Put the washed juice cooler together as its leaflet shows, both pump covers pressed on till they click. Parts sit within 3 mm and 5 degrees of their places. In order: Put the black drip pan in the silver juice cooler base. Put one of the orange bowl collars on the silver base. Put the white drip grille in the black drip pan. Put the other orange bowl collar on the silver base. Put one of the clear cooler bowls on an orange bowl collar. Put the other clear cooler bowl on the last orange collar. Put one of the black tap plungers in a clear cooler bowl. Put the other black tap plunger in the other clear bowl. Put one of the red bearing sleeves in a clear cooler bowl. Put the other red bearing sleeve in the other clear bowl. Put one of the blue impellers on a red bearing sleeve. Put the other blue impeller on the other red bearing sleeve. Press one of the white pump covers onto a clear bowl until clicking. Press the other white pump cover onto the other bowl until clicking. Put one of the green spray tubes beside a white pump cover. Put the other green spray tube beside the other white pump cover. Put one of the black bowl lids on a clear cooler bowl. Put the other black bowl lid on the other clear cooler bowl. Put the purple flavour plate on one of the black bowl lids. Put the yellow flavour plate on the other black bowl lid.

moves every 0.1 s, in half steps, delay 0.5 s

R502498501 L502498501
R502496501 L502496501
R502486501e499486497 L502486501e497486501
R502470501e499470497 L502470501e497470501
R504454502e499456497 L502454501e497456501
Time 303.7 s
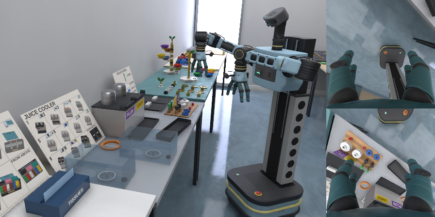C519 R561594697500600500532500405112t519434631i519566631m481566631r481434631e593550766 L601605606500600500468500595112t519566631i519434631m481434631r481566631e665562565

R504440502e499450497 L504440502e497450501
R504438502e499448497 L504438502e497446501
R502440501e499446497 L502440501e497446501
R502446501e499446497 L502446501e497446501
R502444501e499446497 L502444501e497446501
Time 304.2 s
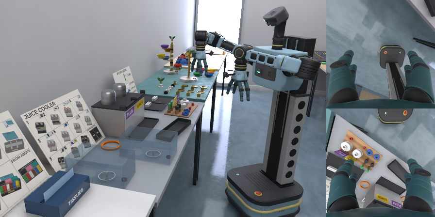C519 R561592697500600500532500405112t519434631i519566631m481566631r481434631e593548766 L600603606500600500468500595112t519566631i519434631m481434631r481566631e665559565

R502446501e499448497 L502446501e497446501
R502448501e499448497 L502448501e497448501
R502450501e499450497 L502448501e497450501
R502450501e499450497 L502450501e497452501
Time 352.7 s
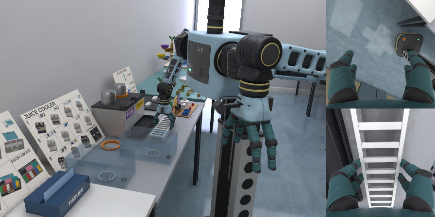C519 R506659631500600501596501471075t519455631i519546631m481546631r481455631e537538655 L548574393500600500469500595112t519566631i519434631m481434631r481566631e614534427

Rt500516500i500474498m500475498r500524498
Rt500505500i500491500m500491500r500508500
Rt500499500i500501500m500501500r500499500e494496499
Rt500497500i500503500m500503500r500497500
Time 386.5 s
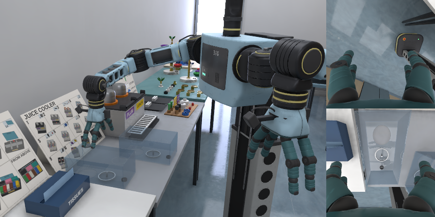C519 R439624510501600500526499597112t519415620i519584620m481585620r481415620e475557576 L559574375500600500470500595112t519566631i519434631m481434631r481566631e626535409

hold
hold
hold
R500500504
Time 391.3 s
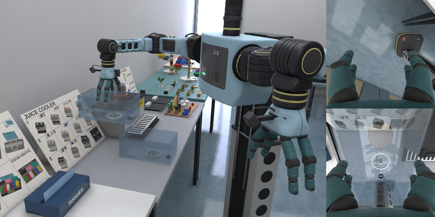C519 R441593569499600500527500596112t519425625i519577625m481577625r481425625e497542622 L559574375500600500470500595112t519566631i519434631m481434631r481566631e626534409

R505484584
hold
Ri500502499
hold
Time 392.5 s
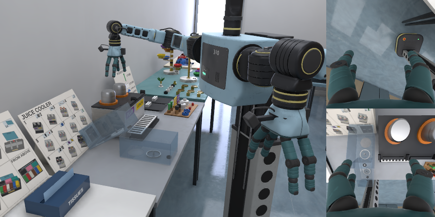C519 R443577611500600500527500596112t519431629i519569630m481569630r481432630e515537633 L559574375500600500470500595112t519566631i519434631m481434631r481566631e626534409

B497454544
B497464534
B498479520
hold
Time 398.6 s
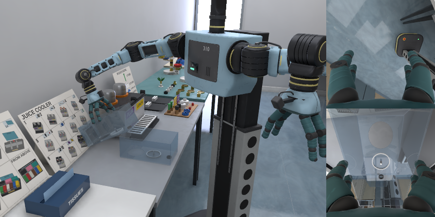C519 R431627585543590487530499595112t519425625i519577624m481578624r481425625e468553630 L580574404500600500451500587112t519566631i519434631m481434631r481566631e638534451

R515474496504500515500i500451509m500448509r500545508
R515476496504500515500
R515476496504500515500
R515478496504500515500
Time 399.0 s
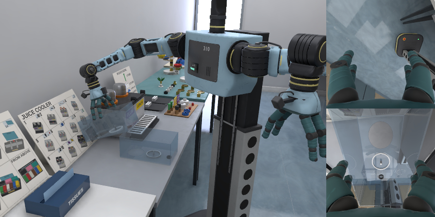C519 R432622584533594490530500595112t519425625i519577624m481578624r481425625e471549635 L580574404500600500451500587112t519566631i519434631m481434631r481566631e638534451

R515478496504500515500
R517478497504500515500
R517476497506500516500
R517478497506500516500
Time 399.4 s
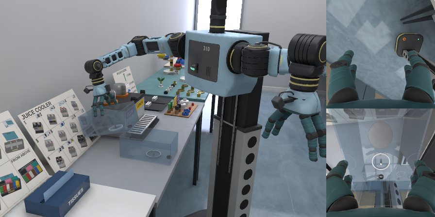C519 R434618584523597493530500595112t519425625i519577624m481578624r481425625e474547639 L580574404500600500451500587112t519566631i519434631m481434631r481566631e638534451

R517478497504500515500
R518480495504500515500
R517482497504500515500
R515484496503500512500
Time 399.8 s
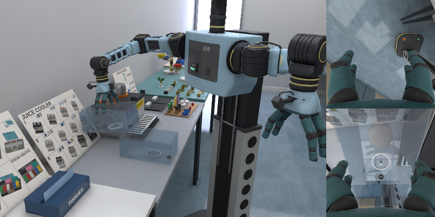C519 R436615583513599496530500595112t519425625i519577624m481578624r481425625e477544642 L580574404500600500451500587112t519566631i519434631m481434631r481566631e638534451

R512488499
R506492501501500503500
hold
hold
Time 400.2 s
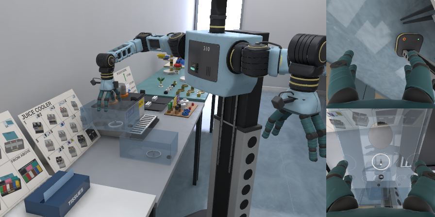C519 R438612582504600498530500595112t519425625i519577624m481578624r481425625e479543645 L580574404500600500451500587112t519566631i519434631m481434631r481566631e638534451

hold
hold
hold
R504496500
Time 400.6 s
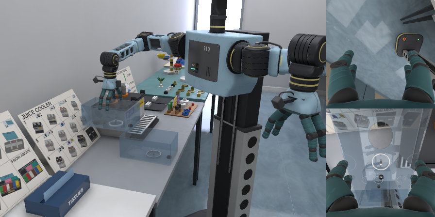C519 R440611582499600500531500595112t519425625i519577624m481578624r481425625e481542646 L580574404500600500451500587112t519566631i519434631m481434631r481566631e638534451

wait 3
R503482503
R502460505
R503428512i500451509m500447509r500544508
R503402521
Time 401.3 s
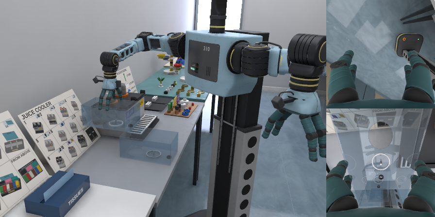C519 R440611582499600500530500595112t519425625i519577624m481578624r481425625e481542646 L580574404500600500451500587112t519566631i519434631m481434631r481566631e638534451

R507384543
R507376565501498498500
R510384588e562480538
R510398606e570484535
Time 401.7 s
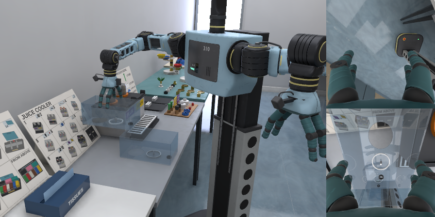C519 R440607582499600500530500595112t519425625i519577624m481578624r481425625e481541646 L580574404500600500451500587112t519566631i519434631m481434631r481566631e638534451

R513430625e586490538
R513462638501498498500
R515486639
R513500629
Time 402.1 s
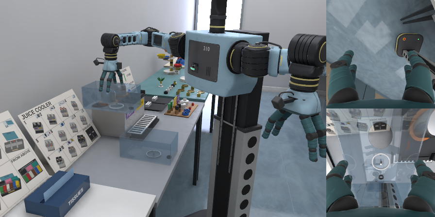C519 R441588590499600500530500595112t519425625i519577624m481578624r481425625e487537650 L580574404500600500451500587112t519566631i519434631m481434631r481566631e638534451

R510510597
R507518565
R505514533
R502506514503500499500
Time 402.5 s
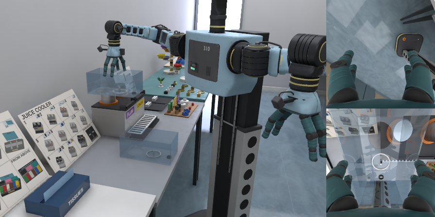C519 R443577611499600500528500596112t519425625i519577624m481578624r481425625e501534656 L580574404500600500451500587112t519566631i519434631m481434631r481566631e638534451

hold
hold
hold
hold
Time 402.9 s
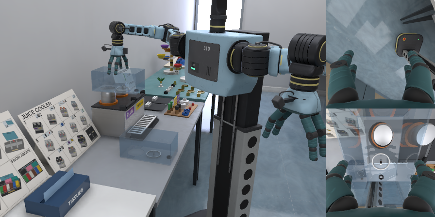C519 R444579628499600500528500596112t519425625i519577624m481578624r481425625e513533659 L580574405500600500451500587112t519566631i519434631m481434631r481566631e638534451

hold
R502496496
Ri500450509r500543508
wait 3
R501506503
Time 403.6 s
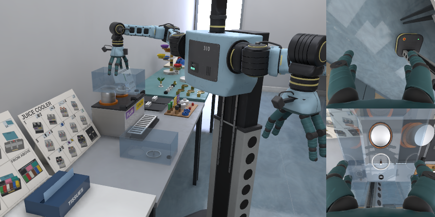C519 R444579629500600501528499596112t519425625i519577624m481578624r481425625e514532659 L580574404500600500451500587112t519566631i519434631m481434631r481566631e638534451

R501516503
R501528503
R502534501
R502536501
R502536501e502506501
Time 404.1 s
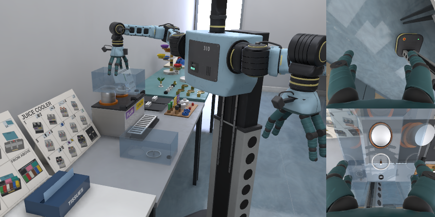C519 R444579628500600501528499596112t519425625i519577624m481578624r481425625e513532659 L580574404500600500451500587112t519566631i519434631m481434631r481566631e638534451

R502536501
R502536501
R502534501
R503530499
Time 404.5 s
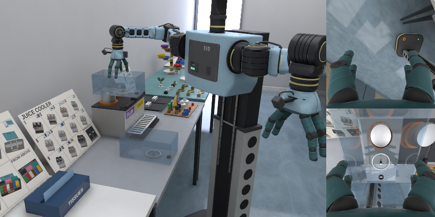C519 R444584629500600501528499596112t519425625i519577624m481578624r481425625e514532659 L580574404500600500451500587112t519566631i519434631m481434631r481566631e638534451

R503526499
R501520498
R502512501
hold
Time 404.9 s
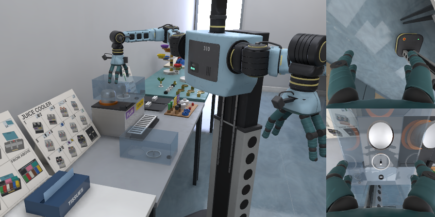C519 R444591629500600501528499596112t519425625i519577624m481578624r481425625e514533659 L580574404500600500451500587112t519566631i519434631m481434631r481566631e638534451

hold
R500500500
hold
R500498500500500500500
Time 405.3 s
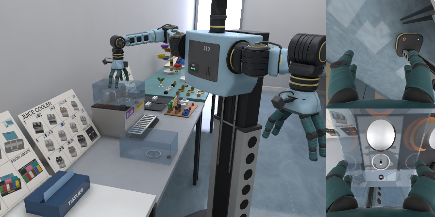C519 R444597629500600501528499596112t519425625i519577624m481578624r481425625e513533659 L580574404500600500451500587112t519566631i519434631m481434631r481566631e638534451

hold
Rm500446509r500542509
hold
hold
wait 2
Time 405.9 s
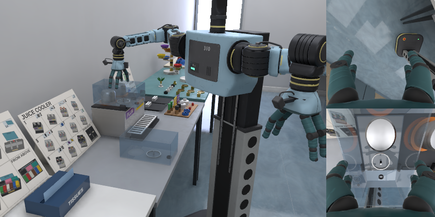C519 R444597629499600501528499596112t519425625i519577624m481577624r481425625e514533659 L580574404500600500451500587112t519566631i519434631m481434631r481566631e638534451

hold
Rt500529508i500453510m500449510r500540509
R500500500t500513505i500478508m500476509r500518507
R500502500t500499500i500501500m500501500r500499500
Rt500499499i500501499m500501499r500499499
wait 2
R500500500
Rt500501501
Ri500498501m500498501r500502501
R500488500t500502501
R500470500i500498502m500497502
R505450480501498498500i500497502
R513440449501496498500t500499500i500499501m500500501r500499500
R523450407500490500500t500498499i500501499m500502499r500498499
R530470373498486499500t500497499i500502499r500497499e454512494
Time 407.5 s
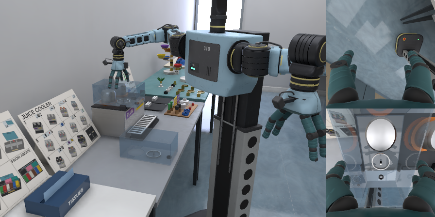C519 R444597629499600501528499596112t519422623i519580622m481580622r481422623e514533659 L580574404500600500451500587112t519566631i519434631m481434631r481566631e638534451

R537488350498484499500e430514485
R538496341498484499500t500498499r500498499e408518475
R542502339498482499500
R546506340498482499500
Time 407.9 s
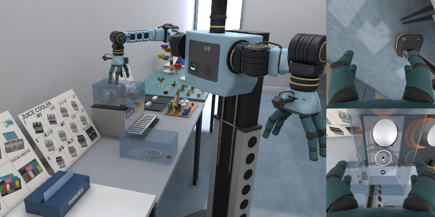C519 R445589624499600501527499596112t519423624i519577624m481578624r481423624e513532659 L580574405500600500451500587112t519566631i519434631m481434631r481566631e638534451

R547510341498482499500
R551514343498482499500
R552516341496482498500
R554518342496482498500e379532371
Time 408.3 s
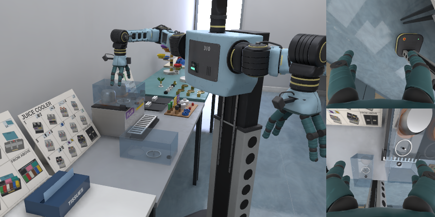C519 R451586598499600502518499598112t519420623i519579623m481580623r481420623e503534657 L580574404500600500451500587112t519566631i519434631m481434631r481566631e638534451

R551518347496484498500e396530363
R550516355498484499500
R543514379497486501500
R534510408497490501500
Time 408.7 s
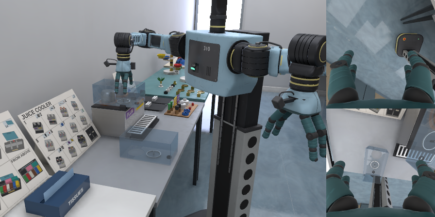C519 R459588571499600502507498600112t519420622i519580623m481580623r481420622e481539646 L580574404500600500451500587112t519566631i519434631m481434631r481566631e638534451

R522506444496494500500
R513502473
hold
hold
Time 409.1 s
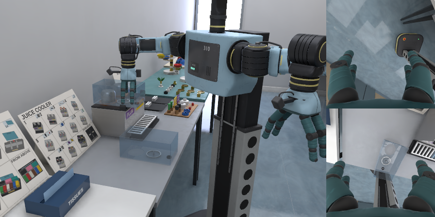C519 R467591544500600502497498600112t519420622i519580623m481580622r481420622e461544622 L580574404500600500451500587112t519566631i519434631m481434631r481566631e638534451

R501500503
hold
hold
hold
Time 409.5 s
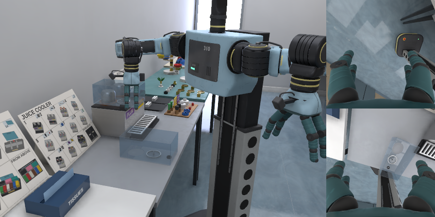C519 R471592534500600501493499600112t519420622i519580623m481580622r481420622e456547609 L580574404500600500451500587112t519566631i519434631m481434631r481566631e638534452

R499500506
hold
hold
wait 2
B499499496
